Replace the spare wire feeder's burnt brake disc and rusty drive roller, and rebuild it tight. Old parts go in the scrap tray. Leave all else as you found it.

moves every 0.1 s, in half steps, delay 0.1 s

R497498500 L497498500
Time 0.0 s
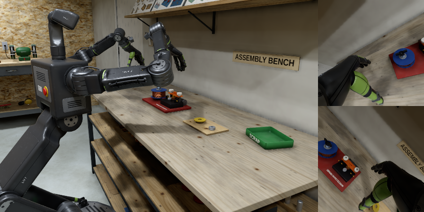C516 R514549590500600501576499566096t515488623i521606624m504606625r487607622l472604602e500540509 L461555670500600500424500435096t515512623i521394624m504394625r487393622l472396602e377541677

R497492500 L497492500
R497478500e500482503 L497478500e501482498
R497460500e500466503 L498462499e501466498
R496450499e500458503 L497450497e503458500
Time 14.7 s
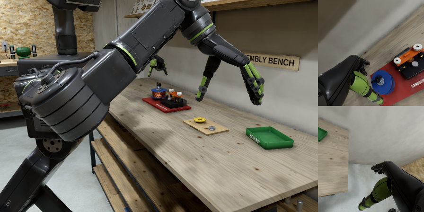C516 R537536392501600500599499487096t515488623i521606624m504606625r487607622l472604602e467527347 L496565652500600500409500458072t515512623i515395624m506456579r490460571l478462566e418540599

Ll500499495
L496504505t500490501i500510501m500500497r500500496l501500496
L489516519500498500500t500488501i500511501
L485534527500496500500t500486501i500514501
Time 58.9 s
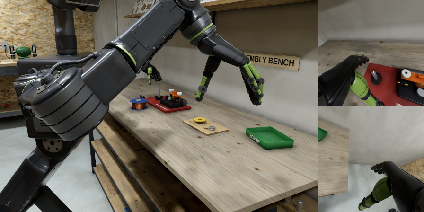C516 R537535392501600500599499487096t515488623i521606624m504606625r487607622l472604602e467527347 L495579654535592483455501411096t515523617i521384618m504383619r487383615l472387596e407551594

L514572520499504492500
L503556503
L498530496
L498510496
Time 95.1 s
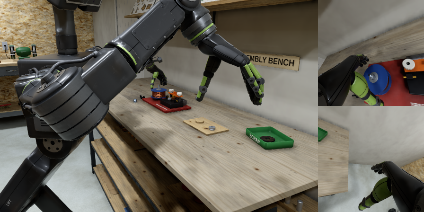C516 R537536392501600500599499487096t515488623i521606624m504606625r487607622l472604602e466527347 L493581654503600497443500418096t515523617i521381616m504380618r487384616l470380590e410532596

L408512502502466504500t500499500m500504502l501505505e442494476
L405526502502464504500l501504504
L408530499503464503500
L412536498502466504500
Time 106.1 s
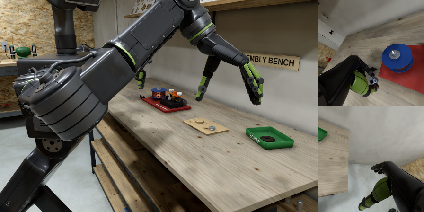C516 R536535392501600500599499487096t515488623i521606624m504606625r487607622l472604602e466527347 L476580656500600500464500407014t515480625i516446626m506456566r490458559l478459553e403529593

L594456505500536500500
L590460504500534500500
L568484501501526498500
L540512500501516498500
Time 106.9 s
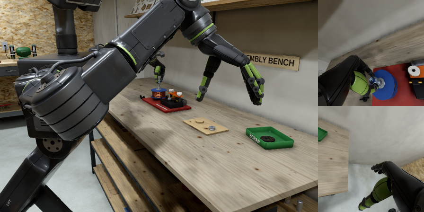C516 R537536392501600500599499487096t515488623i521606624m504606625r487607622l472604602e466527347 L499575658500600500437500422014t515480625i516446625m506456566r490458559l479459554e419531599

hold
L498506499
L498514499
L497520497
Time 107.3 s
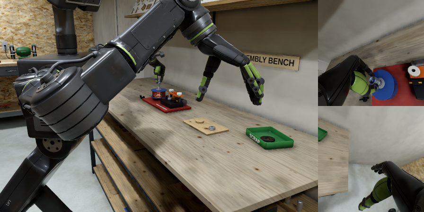C516 R537536392501600500599499487096t515488623i521606624m504606625r487607622l472604602e466527347 L499576658500600500437500422014t515480625i516446626m506456566r490458559l479459554e418531599

L497522497
L498524499
L500526497
L498522496t501492499r500500499
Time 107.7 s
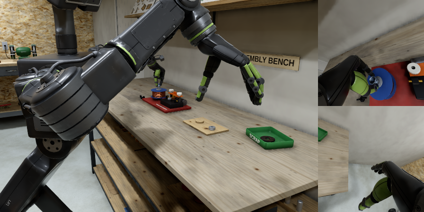C516 R537536392501600500599499487096t515488623i521606624m504606625r487607622l472604602e466527347 L499582658500600500437500422014t515480624i516446626m506456566r490458559l479459554e418532599

Lt500494499
Ll500500499
hold
Lt500496500i501506498l501500500
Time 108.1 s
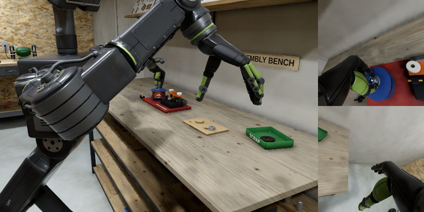C516 R537536392501600500599499487096t515488623i521606624m504606625r487607622l472604602e466527347 L499584658500600500437500422013t515479624i516445626m506456566r490458559l478459553e418532599

L498494499t500498500i500503499l500500501
Lt500501500i500499500
L498494499t500503500i500497500
L498494499t500505500i499496500
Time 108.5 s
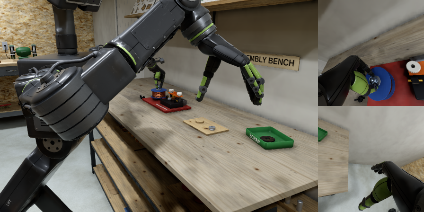C516 R537536392501600500599499487096t515488623i521606624m504606625r487607622l472604602e466527347 L499584658500600500437500422016t515480625i516444626m506456566r490458559l478459554e418532599

L485486508500498500500t500512500i499478499m500500502r500500502l501500502
L466478521t500511500i499477499m500501505r500501505l500500502e489504498
L442480537500494500500t500505500m500501505e480504496
L423490549500492500500t500497500i500494500m500500505r500501504l500500502e473504492
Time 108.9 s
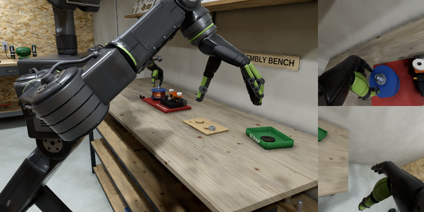C516 R537536392501600500599499487096t515488623i521606624m504606625r487607622l472604602e466527347 L494581661500600500438500421036t515491625i515423625m506457570r490459562l478459556e417532598

L410502557500492500500t500495500e474508493
L412514556500492500500r500500502
L424536548500494500500m500500501l501500501
L443558538500496500500
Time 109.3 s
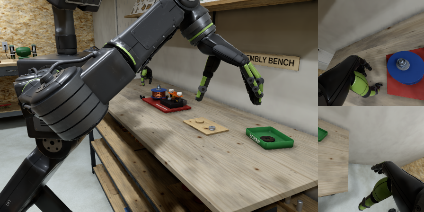C516 R536535392501600500599499487096t515488623i521606624m504606625r487607622l472604602e466527347 L474585674500600500443500418033t515486625i515420626m506456574r490460565l478460558e411535597

L466562521
L486552507502498501500l500501501
L497530500
L500510497
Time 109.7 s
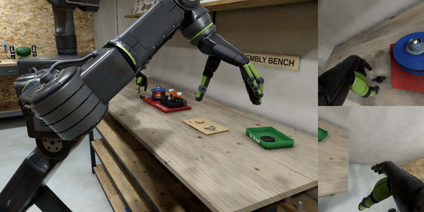C516 R536535392501600500599499487096t515488623i521606624m504606625r487607622l472604602e466527347 L470596677500600500445500417033t515486625i515420626m506456574r490460566l478460558e411538597

Ll501500501
L500496497
Lt500496500i500504500
L500510497t500495500i500505500
L501524496t500495500i500505500
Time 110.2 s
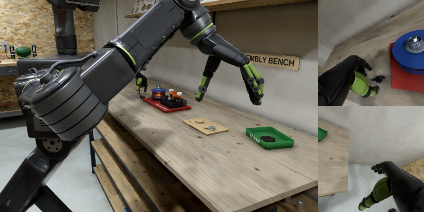C516 R536535392501600500599499487096t515488623i521606624m504606625r487607622l472604602e466527347 L470596677500600500445500417030t515484625i515422626m506456574r490460566l479460559e411539597

L502530494t500495500i500506500
L501530496t500495500i500506500
L500524497t500495500i500506500
L500514497t500495500i500507500
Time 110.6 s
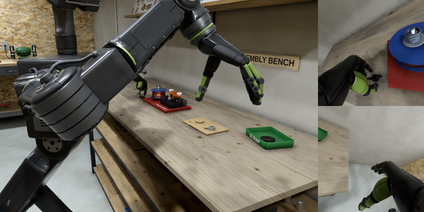C516 R536535392501600500599499487096t515488623i521606624m504606625r487607622l472604602e466527347 L470604677500600500445500417021t515478625i515429626m506456574r490460566l479460559e412541597

Lt500495500i500507500
Lt500495500i500507500
L498498499t500494500i501507500
Lt500494500
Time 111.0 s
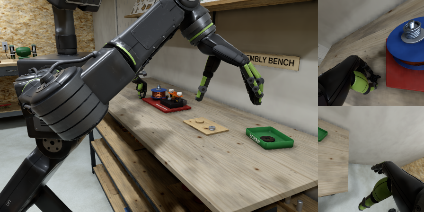C516 R536535392501600500599499487096t515488623i521606624m504606625r487607622l472604602e466527347 L470605677500600500445500417011t515473625i515437626m506456574r490460566l479460559e412541597

Lt500496498i501506498
Lt500491497i501510496m500500498r500500498l500500498
Lt501488496i502513495m500500497r500500497
Lm500500497l501500497
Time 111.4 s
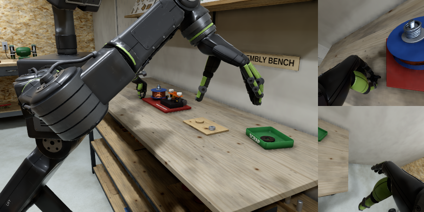C516 R536535392501600500599499487096t515488623i521606624m504606625r487607622l472604602e466527347 L470605677500600500445500417010t515472624i516439625m506456573r490460565l479460558e412542597

Lt501487497m500500497r500500497
Lt501488497i501511497m500500497r500500497l501500498
Lm500500497l500500498
L501498498t501487497m500500497r500500497l500500498
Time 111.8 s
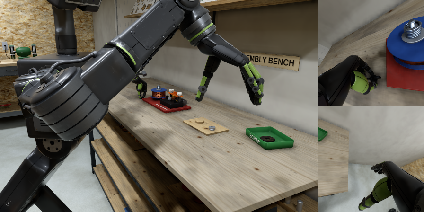C516 R536535392501600500599499487096t515488623i521606624m504606625r487607622l472604602e466527347 L470605677500600500445500417010t515472624i515439625m507456569r490460561l479460555e412541597

hold
Lm500500497r500499497l500499498
L500486497
L500456497t502488497m500500497r500499498l500499498
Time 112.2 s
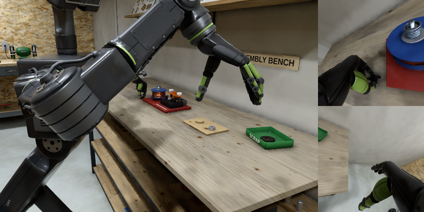C516 R536535392501600500599499487096t515488623i521606624m504606625r487607622l472604602e466527347 L470605677500600500445500417009t515472624i515439626m507456566r490459558l478460553e412541597

L504426495t501489497i502511496r500499498
L511402491500498500500
L520394483500496500500t501490497m500499499r500499499l500499499
L534400474500494500500
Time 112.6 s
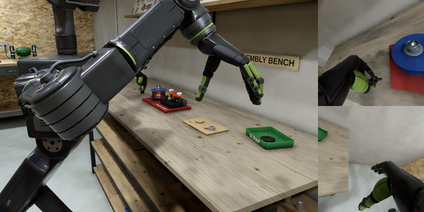C516 R536535392501600500599499487096t515488623i521606624m504606625r487607622l472604602e466527347 L471588676500600500446500416004t514468624i516444624m507456564r490458556l478459551e410534596

L551414462500490500500
L570440450500488500500
L581464441500486500500t503489497i501507498r499499500
L586480437500486500500e535494509
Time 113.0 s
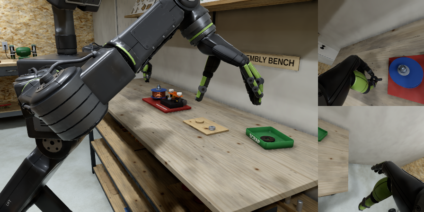C516 R536535392501600500599499487096t515488623i521606624m504606625r487607622l472604602e466527347 L484573667500600500452500412004t514468624i516444624m507455563r490458556l478458551e414528597

L576496444500486500500
L550516461500490500500
L524526481
L507516492
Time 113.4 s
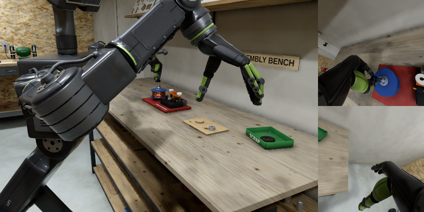C516 R537536392501600500599499487096t515488623i521606624m504606625r487607622l472604602e466527347 L497574657499600500460500408004t514468624i516444625m507455563r490457556l478458551e419528598

L500502497498500499500
hold
hold
L497498500496492499500
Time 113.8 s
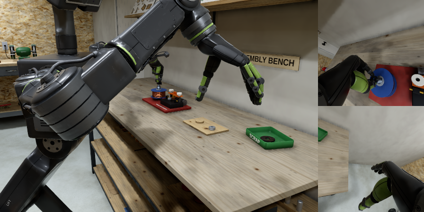C516 R537535392501600500599499487096t515488623i521606624m504606625r487607622l472604602e466527347 L498576657500600500460500408004t514468624i516444625m507455563r490457556l478458551e420528598

L496498502490482496500t504489497
L497500503485476493500
L496500505482472493500
L496498505481470491500
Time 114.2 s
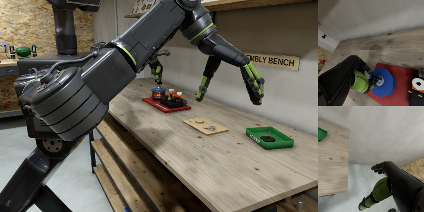C516 R537536392501600500599499487096t515488623i521606624m504606625r487607622l472604602e466527347 L498576657503600493470494405004t515468624i516444625m507455563r490457556l478458551e421529599

L495498503481470491500
L495500503481470491500
L495500503480470493500
L495500503481472494500
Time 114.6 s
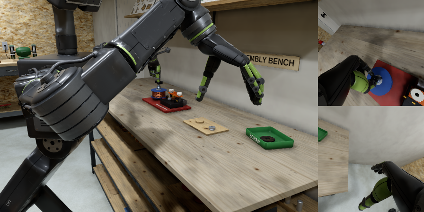C516 R537536392501600500599499487096t515488623i521606624m504606625r487607622l472604602e466527347 L497576658514597479494480402004t516468624i516444625m507455563r490457556l478458551e426530600

L496500502484474494500
L496500502491484495500
hold
L497496497500500500500
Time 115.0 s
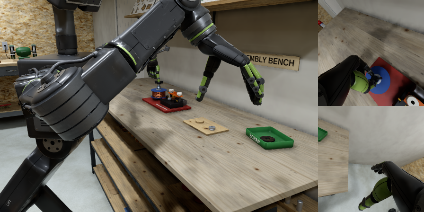C516 R537536392501600500599499487096t515488623i521606624m504606625r487607622l472604602e466527347 L497577659521594472508470405004t516468624i516444625m507455563r490457556l478458551e428531600

hold
L498498499
L498500499500500503500
L498500499499500504500
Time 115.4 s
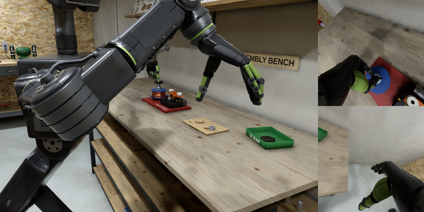C516 R537536392501600500599499487096t515488623i521606624m504606625r487607622l472604602e466527347 L497577659521594472508470405004t516468624i516444625m507455563r490457556l478458551e428531600

L498502499
L498504499
L498504499
L498504499
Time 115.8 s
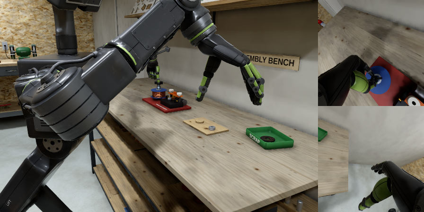C516 R537536392501600500599499487096t515488623i521606624m504606625r487607622l472604602e466527347 L497578659519594472508470405004t516468624i516444625m507455563r490457556l478458551e429531600

Lt501491497i501507498
Lt499492498i501509497
hold
hold
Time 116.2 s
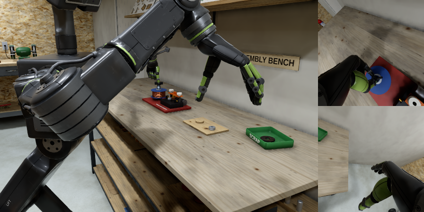C516 R537536391501600500599499487096t515488623i521606624m504606625r487607622l472604602e467527347 L496578659520594472508469405001t517465623i516444625m507455563r490457556l478458551e429531600

L503502497500528500500
L507502498500556500500
L508504499502566501500
L510502498502568501500
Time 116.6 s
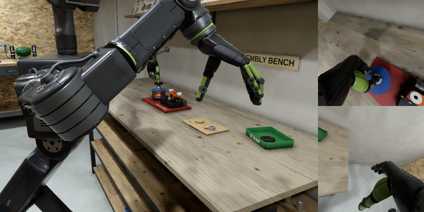C516 R537536392501600500599499487096t515488623i521606624m504606625r487607622l472604602e467527347 L497578659512594467484469406000t517464623i516444625m507455563r490457556l478458551e431532601

L510502495500568500500t498496499i501507498l501500501
L510502495501568498500t498497499m500501502r500500501l501501502
L510502495501568498500i501507498m500501503r500501502
L508502494500564500500
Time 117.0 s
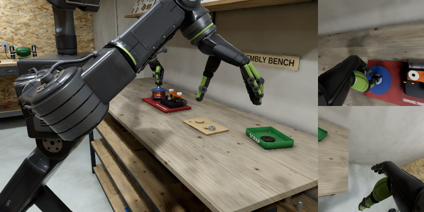C516 R537535392501600500599499487096t515488623i521606624m504606625r487607622l472604602e466527347 L498578659495594466442469425000t517464623i516443625m507456564r490457557l478459552e438534601

L505502494500542500500m500500502r500501502l500501501
hold
Ll501500501
hold
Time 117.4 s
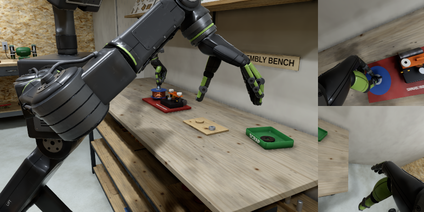C516 R537536392501600500599499487096t515488623i521606624m504606625r487607622l472604602e466527347 L499578659487594468425469441000t516465623i516443625m507456566r490459559l478460553e443535601

Li501506498
L500498497t499502500i500499499m499500502r500500502l500500502
L500496497t499513501i499487500m499499504l500500503
L500494497t499520501i499479500m500499504r500500502l500500503
L497490497504500498500t500518501i499480501m500500502r500500502
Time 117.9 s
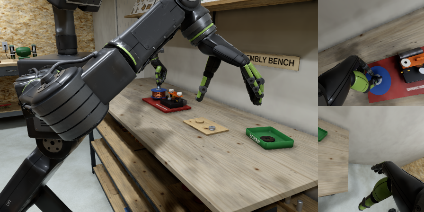C516 R537536392501600500599499487096t515488623i521606624m504606625r487607622l472604602e466527347 L499578659486594468425469441011t515472624i516436625m506455570r490459561l478459556e443535601

L493486486512500495500t500510500m500500502r500500502l500500502
L487484470518502492500m500501504r500500502
L485490463522502490500r500500502
L492498467525502487500m500501502l500501501
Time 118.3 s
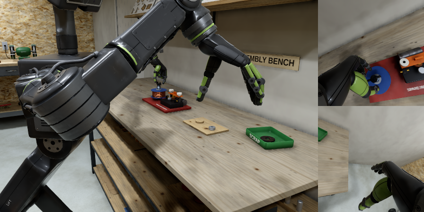C516 R537536392501600500599499487096t515488623i521606624m504606625r487607622l472604602e466527347 L498576655490597478424478439032t515485624i515421626m506456573r490459564l478459558e427532600

L497506473527502487500
L495508475527502487500r500501501
L491506471522502490500l501501501
L482502469510502495500r500501501
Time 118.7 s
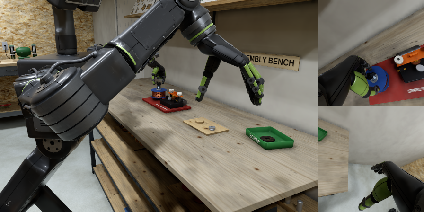C516 R537536392501600500599499487096t515488623i521606624m504606625r487607622l472604602e466527347 L497578650499600498422497438032t515486624i515421626m506457575r490459565l478460559e412530597

L474498472501502498500e465504488
L469496481
L465498491500502500500i501503499
L462498501i500504499
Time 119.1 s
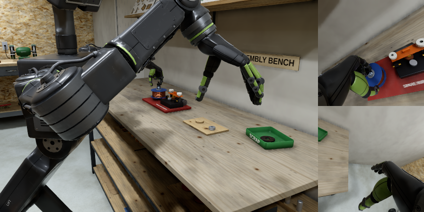C516 R537535392501600500599499487096t515488623i521606624m504606625r487607622l472604602e466527347 L493578646500600500421500439034t515486624i515417626m506457574r490460566l479461560e406530595

L464498514500502500500i500505499
L472498526i500505500
L484498534500502500500
L495498536
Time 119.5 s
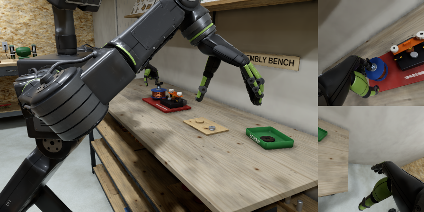C516 R536536391501600500599499487096t515488623i521606624m504606625r487607622l472604602e466527347 L485578650500600500420500440031t515486624i516423625m506457574r490460566l479461560e403532593

L508498533i499499500
L520498528500502500500
L531498519i499496500
L536498510i499495501
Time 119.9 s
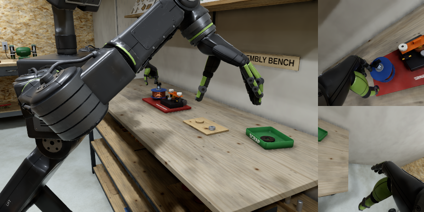C516 R536535392501600500599499487096t515488623i521606624m504606625r487607622l472604602e467527347 L487578657500600500419500441030t515486624i515425625m506457574r490460566l479461560e410533596

L537498497i499494501
L536498483500502500500
L528498471i500496500
L517498465502502501500
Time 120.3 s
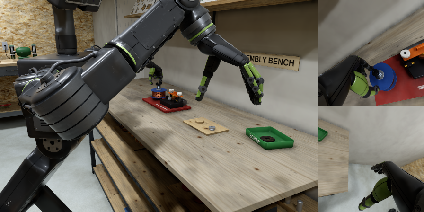C516 R537535392501600500599499487096t515488623i521606624m504606625r487607622l472604602e466527347 L495578656500600499419500442032t515486624i514420626m506457574r490460566l479461560e414532597

L504496461
L493496462500502500500
L481498467i501502500
L470498474i502504500
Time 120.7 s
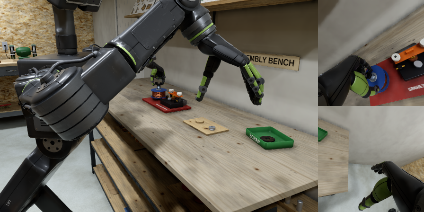C516 R537536392501600500599499487096t515488623i521606624m504606625r487607622l472604602e466527347 L495578648500600500418500443034t515486624i514416626m506457574r490460566l479461560e409531596

L465498485500502500500i502505500
L462498498i501506500
L464498511498502499500i500506499
L467498522500502500500i500506499
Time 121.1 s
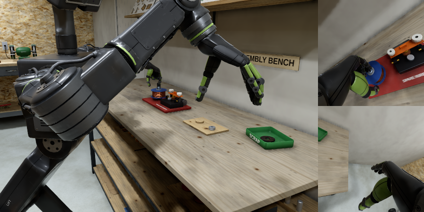C516 R537536391501600500599499487096t515488623i521606624m504606625r487607622l472604602e466527347 L488578646500600500417500444033t515486624i516418626m506457574r490460566l479461560e403531593

L479498530500502500500
L491498535i499503500
L504498535500502500500
L515498532i499499500
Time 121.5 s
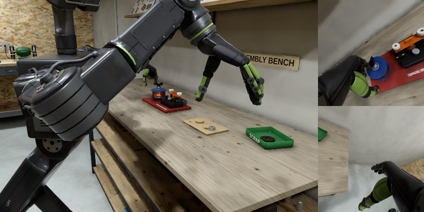C516 R536535392501600500599499487096t515488623i521606624m504606625r487607622l472604602e467527347 L485578653500600500417500445030t515486624i516425625m506457574r490460566l479461560e405533594

L527500524i499497501
L535500515i499495501
L538498502502502501500i499494501
L536498489i499494500
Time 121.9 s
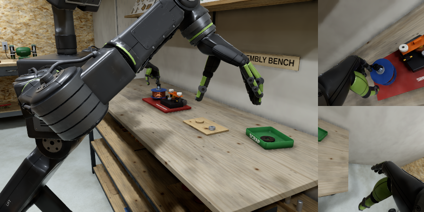C516 R536535392501600500599499487096t515488623i521606624m504606625r487607622l472604602e467527347 L490579658500600500416500445030t515485624i515424626m506457574r490460566l479461560e413533597

L531498477500502500500
L522496466i500496500
L510496461
L496496462500502500500i501499500
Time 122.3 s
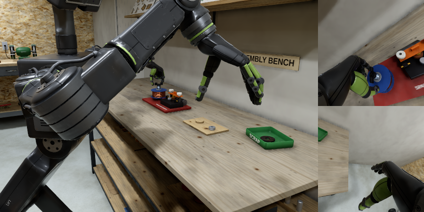C516 R537535392501600500599499487096t515488623i521606624m504606625r487607622l472604602e466527347 L496579653500600500416500446033t515485624i514418626m506457574r490460566l479461560e413532597

L492498469i502501500e481504494
Li502503500
Li501504500
Li501505500
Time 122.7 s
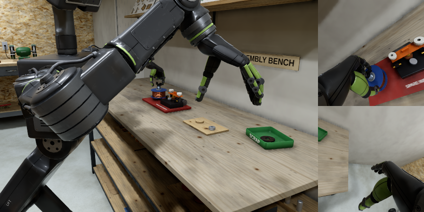C516 R536536391501600500599499487096t515488623i521606624m504606625r487607622l472604602e466527347 L495579648500600500415500447034t515486624i515417626m506457574r490460566l479461560e410532596

Li501505500
L491496492i501505499
L478496483
L466498484500502500500i500504500
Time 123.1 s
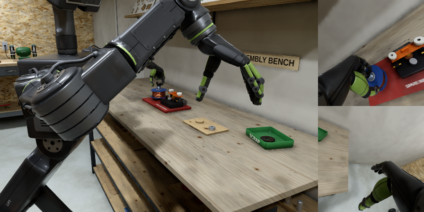C516 R537536392501600500599499487096t515488623i521606624m504606625r487607622l472604602e466527347 L494579648500600500415500447033t515486624i516420625m506457574r490460566l479461560e408532595

L461498493
L462496507500502500500
L469498518i499504500
L476498527500502500500
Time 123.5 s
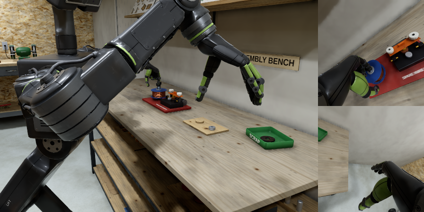C516 R536536391501600500599499487096t515488623i521606624m504606625r487607622l472604602e466527347 L487578647500600500414500448032t515486624i516421625m506457574r490460566l479461560e403533593

L487498534
L498498536
L511498533i499499500
L522498527500502500500i499497500
